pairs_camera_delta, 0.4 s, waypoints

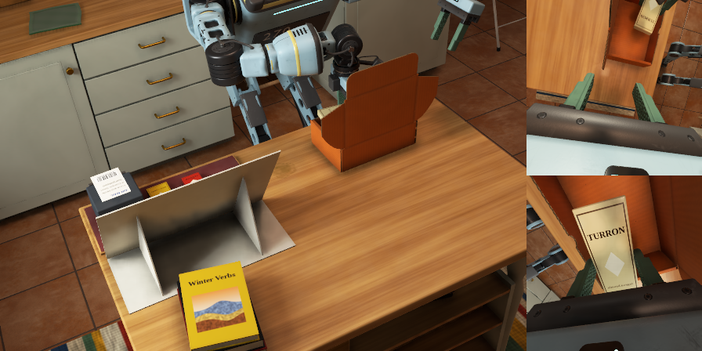R 227 -181 1819, 8 77 64, 30 59 -75, 57. L 470 -350 1724, -30 84 46, -44 -55 71, 61. Base. Camera 1163, -9 -76 -64

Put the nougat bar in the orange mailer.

R: position x=+38 y=-11 z=+10 rotation rx=-0.9 ry=-6.5 rz=-5.9 grip=-10 | L: position x=+0 y=+0 z=+0 rotation rx=-0.1 ry=+0.0 rz=+0.0
